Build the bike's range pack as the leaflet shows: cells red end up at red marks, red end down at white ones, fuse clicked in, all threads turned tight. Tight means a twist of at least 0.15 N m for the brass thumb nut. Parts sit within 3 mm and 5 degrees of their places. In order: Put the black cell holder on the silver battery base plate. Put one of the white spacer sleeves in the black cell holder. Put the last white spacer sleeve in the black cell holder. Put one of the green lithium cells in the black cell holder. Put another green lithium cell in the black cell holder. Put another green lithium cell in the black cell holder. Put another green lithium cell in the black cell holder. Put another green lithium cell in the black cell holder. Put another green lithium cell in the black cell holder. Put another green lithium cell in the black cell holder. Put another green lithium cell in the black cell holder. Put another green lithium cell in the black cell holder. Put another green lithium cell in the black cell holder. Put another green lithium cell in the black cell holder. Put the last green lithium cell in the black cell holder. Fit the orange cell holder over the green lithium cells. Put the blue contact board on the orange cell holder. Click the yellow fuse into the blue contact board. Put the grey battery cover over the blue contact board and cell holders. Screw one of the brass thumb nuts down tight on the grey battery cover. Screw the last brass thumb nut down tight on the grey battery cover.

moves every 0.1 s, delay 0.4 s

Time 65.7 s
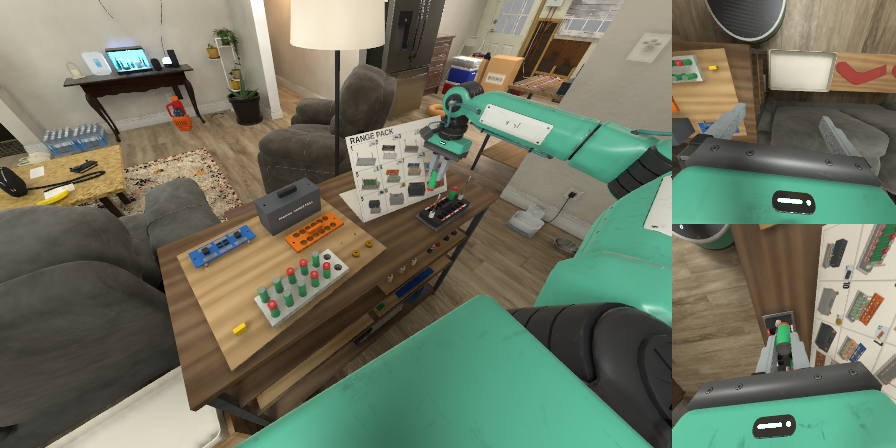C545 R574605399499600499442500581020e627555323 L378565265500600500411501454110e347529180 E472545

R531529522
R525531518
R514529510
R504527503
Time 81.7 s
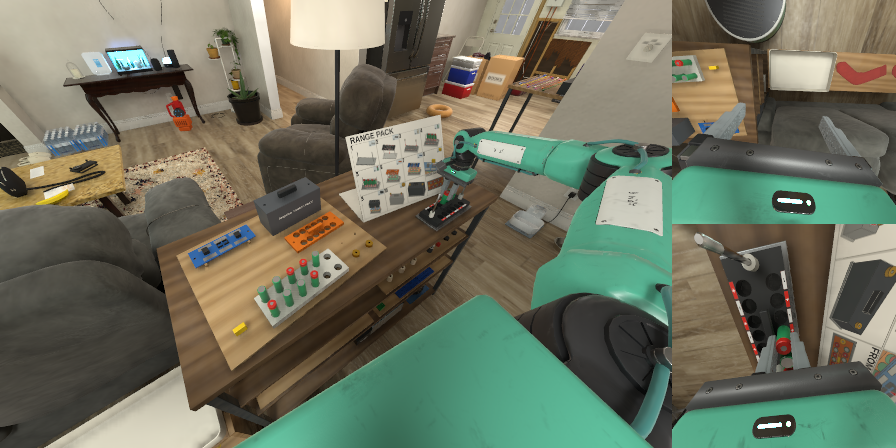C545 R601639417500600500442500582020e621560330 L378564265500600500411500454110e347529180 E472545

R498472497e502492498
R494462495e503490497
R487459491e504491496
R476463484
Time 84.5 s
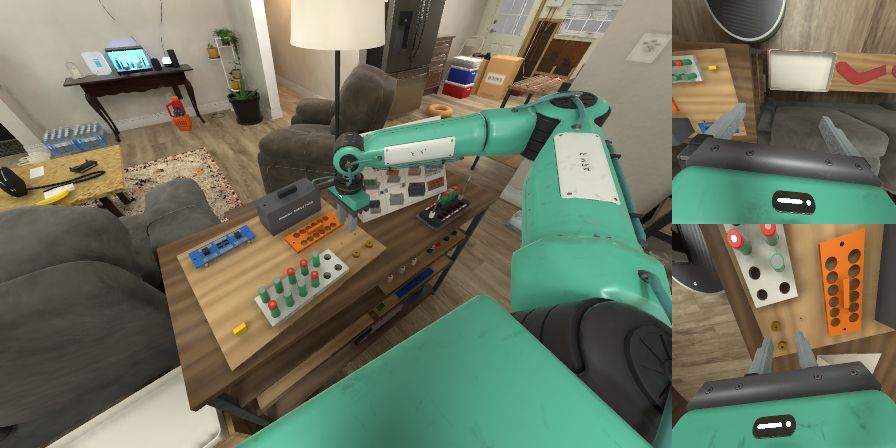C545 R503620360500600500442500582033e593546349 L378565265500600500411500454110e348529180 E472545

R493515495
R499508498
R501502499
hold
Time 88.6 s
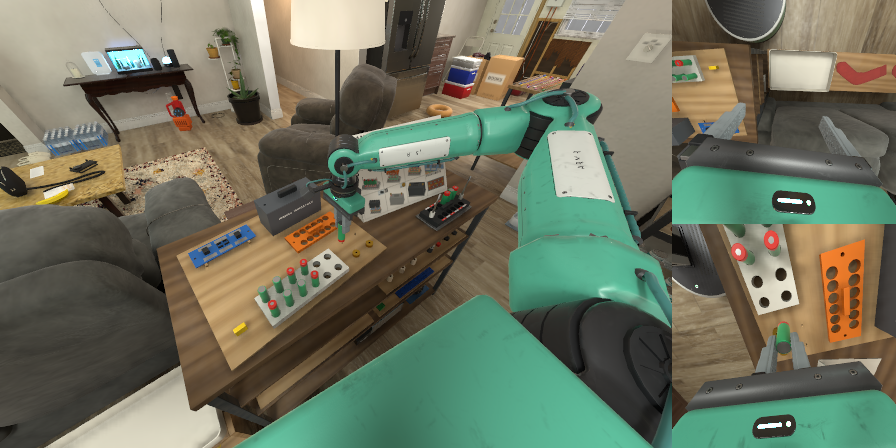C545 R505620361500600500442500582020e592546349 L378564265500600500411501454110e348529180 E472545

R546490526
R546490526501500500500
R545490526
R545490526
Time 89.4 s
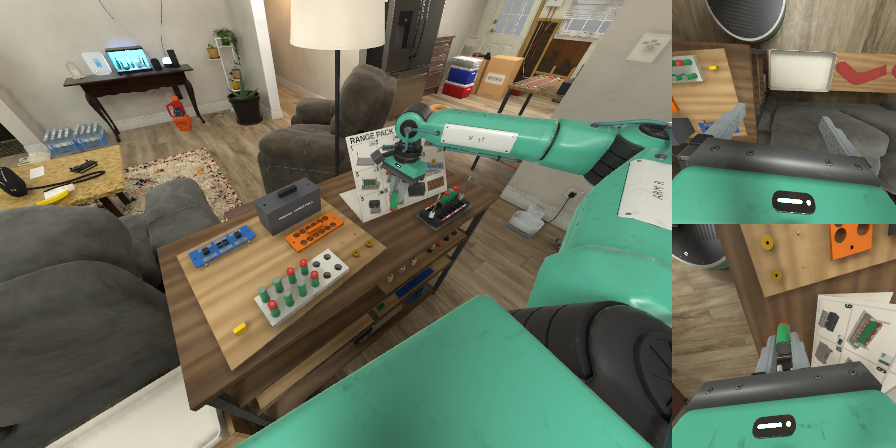C545 R545612384500600500442500582020e620552331 L378564265500600500411501454110e347529180 E472545

R546491527
R546493526
R545497526
R542509525
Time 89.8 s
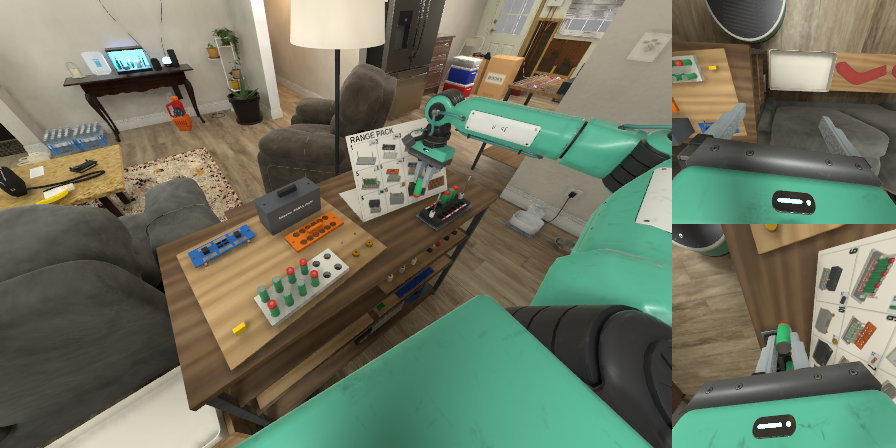C545 R566607396500600500442500582020e625553325 L378564265500600500411501454110e347529180 E472545

R537521522
R526533515e496503505
R515541508e496503505
R506538503
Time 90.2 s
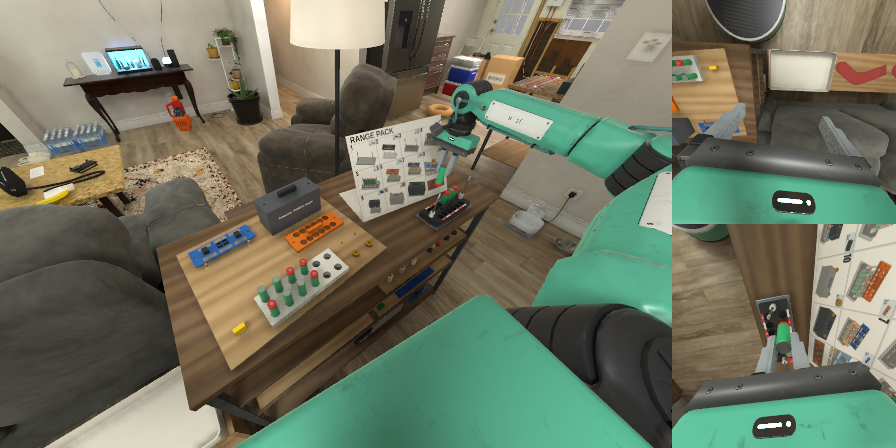C545 R586606408500600500442500582020e626554324 L378564265500600500411500454110e347529180 E472545

R501530500
R499524499
R499520499501500500500
R499511499
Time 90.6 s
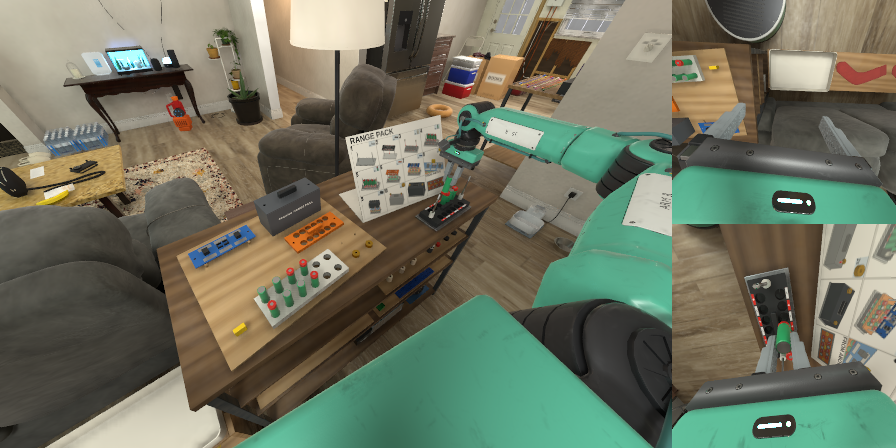C545 R596622413500600499442501582020e625556326 L378565265500600500411500454110e347529180 E472545

hold
hold
hold
hold
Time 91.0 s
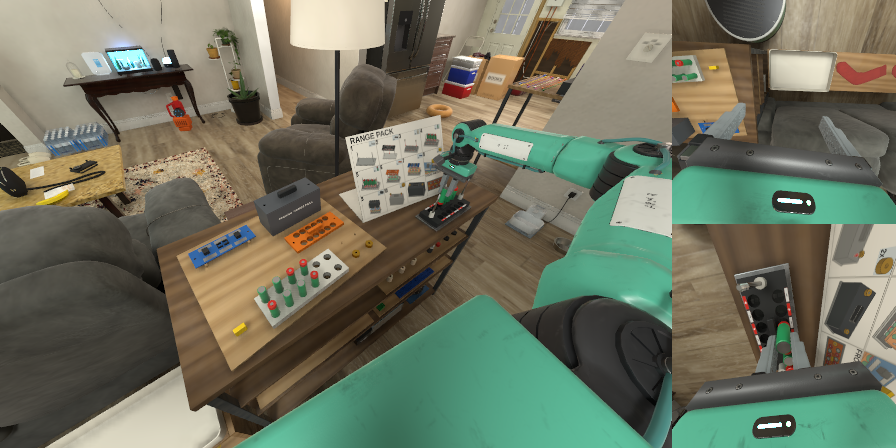C545 R596632414500600500442500582020e624558327 L378565265500600500411500454110e347529180 E472545

hold
R498498498
hold
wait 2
R500499499
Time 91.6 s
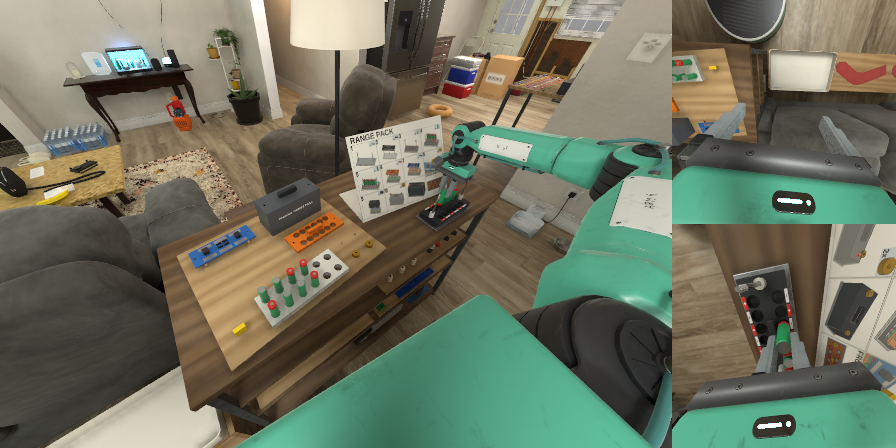C545 R596633414500600500442500582020e624559327 L378565265500600500411500454110e347529180 E472545

R500502499
R500504499
R500504499
R499504498
R499504498
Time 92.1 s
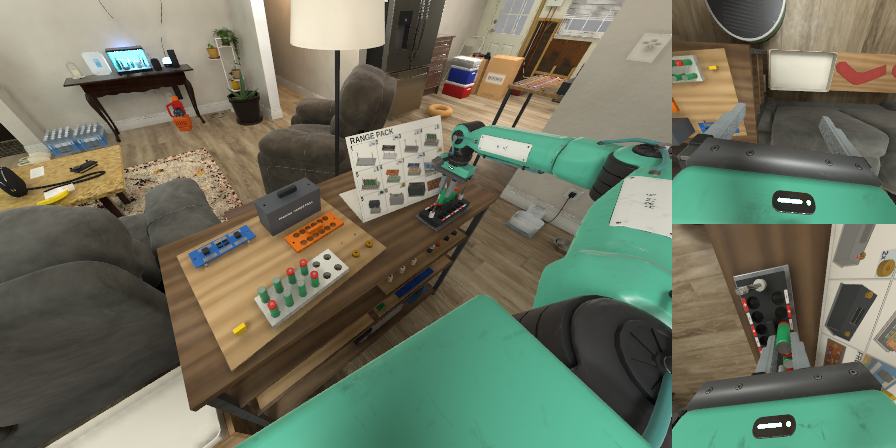C545 R596633414500600500442500582020e624559327 L378565265500600500411500454110e347529180 E472545

R500504499
R500504499
R500504499
R500504499
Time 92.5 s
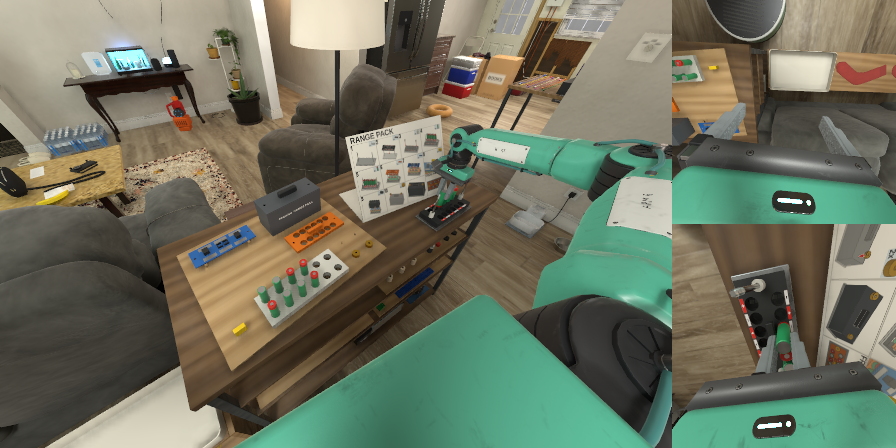C545 R596636414501600500442500582020e624559327 L378565265500600500411500454110e347529180 E472545

R500504499
hold
hold
hold
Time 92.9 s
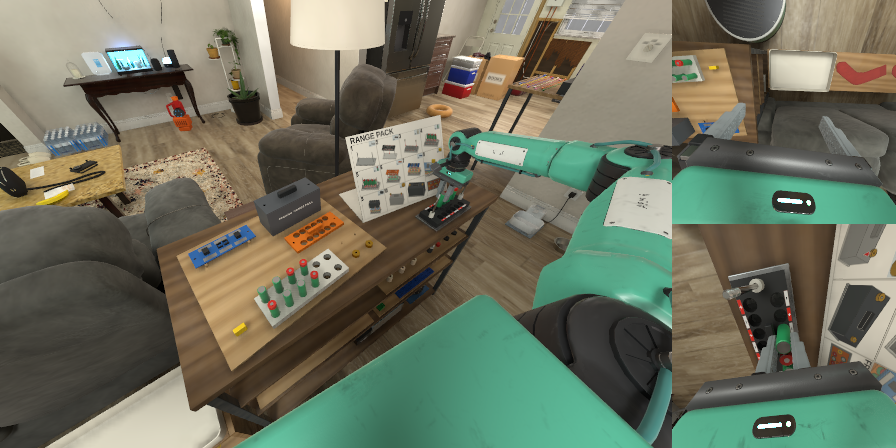C545 R596638414500600500442500582020e623560328 L378565265500600500411500454110e347529180 E472545

R500499498500500500510
hold
hold
hold
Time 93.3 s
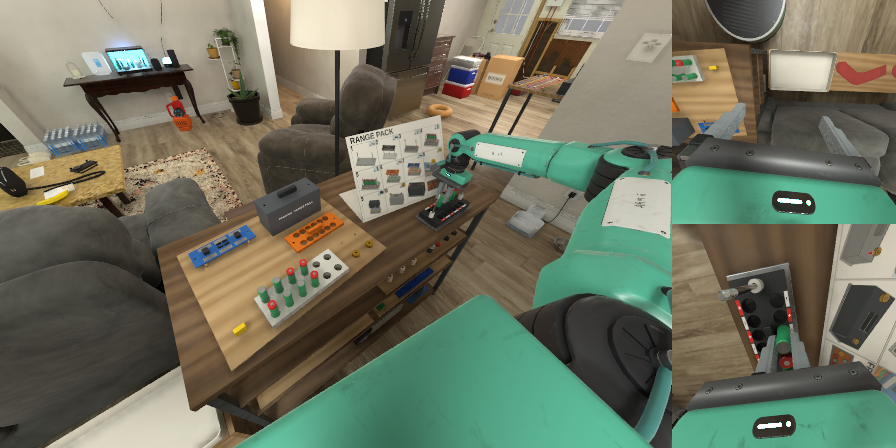C545 R596639414500600500442500581020e623560328 L378565265500600500411500454110e347529180 E472545

R499492499
R500480499
R498468498
R496458496
R489456490e504492495
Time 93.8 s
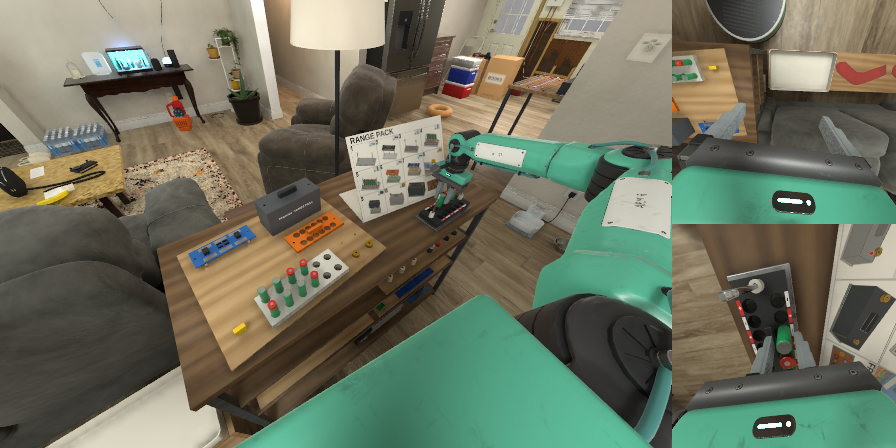C545 R596640414500600500442500581030e623560328 L378565265500600500411500454110e347529180 E472545

R478460483e505492493
R468470476e504495495
R462485471e503498496
R458496468500500500503
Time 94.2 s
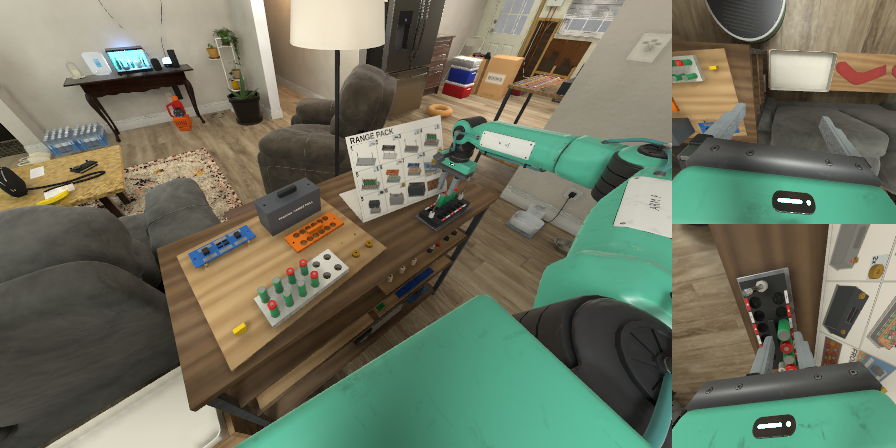C545 R595627413500600500442500581030e625558326 L378565265500600500411500454110e347529180 E472545

R457501467
R457503466
R457503467
R456503467
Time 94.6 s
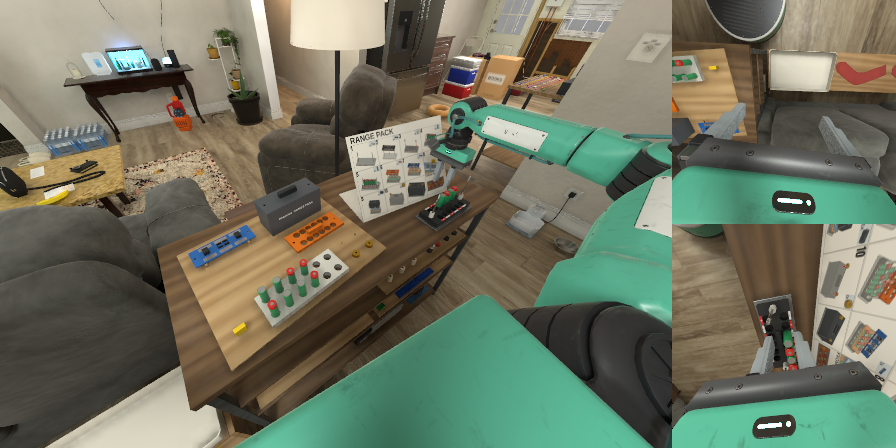C545 R582615404501600501442500582030e628556323 L378565265500600500411500454110e347529180 E472545

R456503467e490494511
R457503467e486491514
R457503467
R457503467
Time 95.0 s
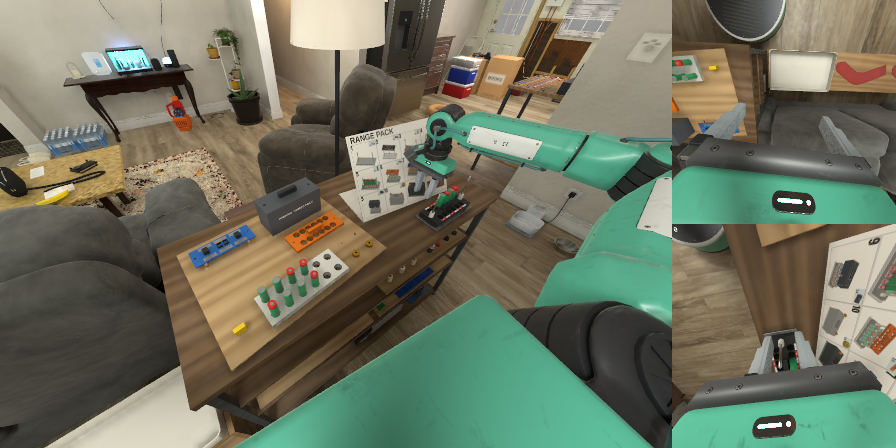C545 R563615390501600501442499582033e627556323 L378564265500600500411500454110e347529180 E472545

R457504467
R458504467499500500500
R458503468e473488522
R458503468
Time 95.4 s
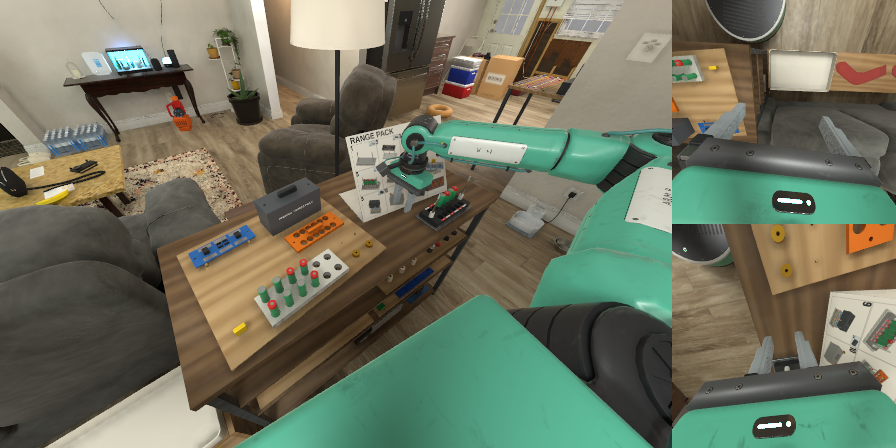C545 R544617377501600501442499582033e623553328 L378564265500600500411500454110e347529180 E472545

R457502467
R458503467
R458503468e458493523
R458503468e455492522
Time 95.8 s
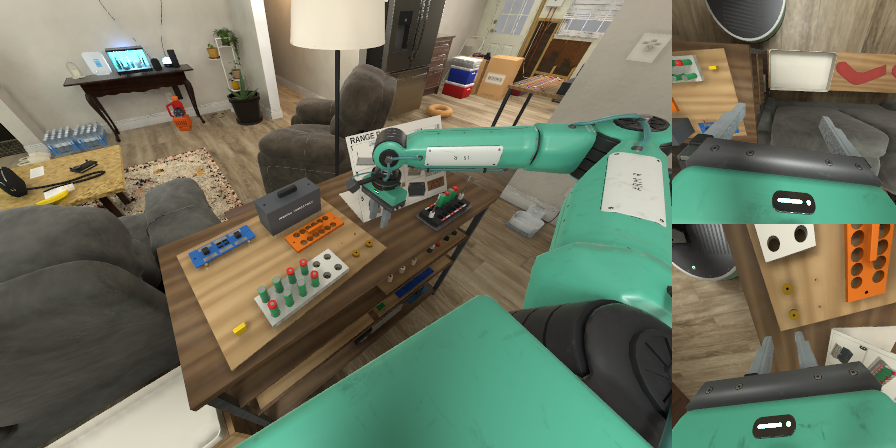C545 R525619363501600501442500582033e613550337 L378564265500600500411500454110e347529180 E472545

R458503468e452492520
R459506469e452496518
R462511471e451500515
R470515477499500501503e459504511
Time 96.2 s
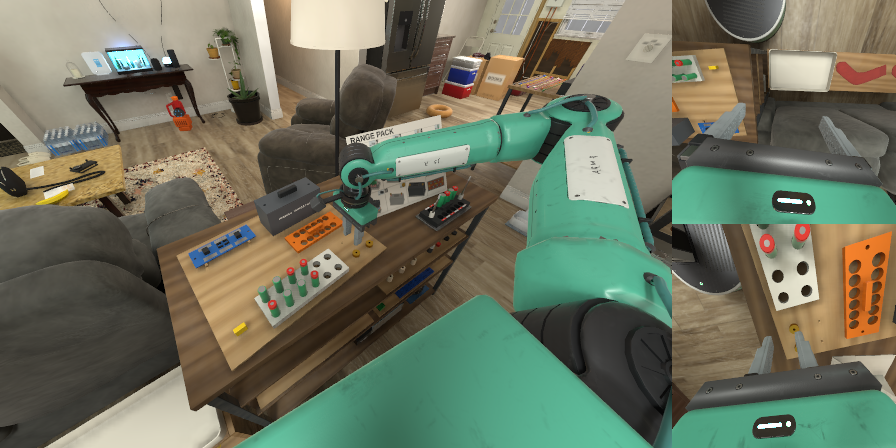C545 R508620351501600501442500582033e596546347 L378564265500600500411500454110e348529180 E472545

R483518487
R494515494
hold
hold
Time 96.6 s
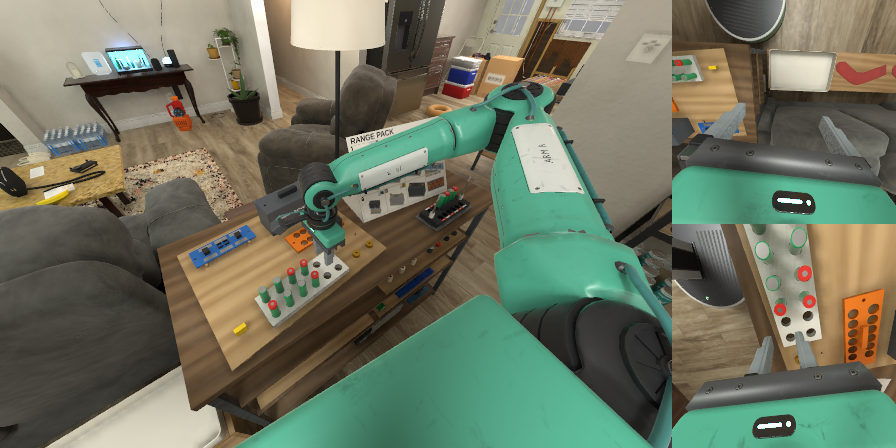C545 R488624336501600501442500582033e575544355 L378565265500600500411501454110e348529180 E472545

hold
hold
hold
hold
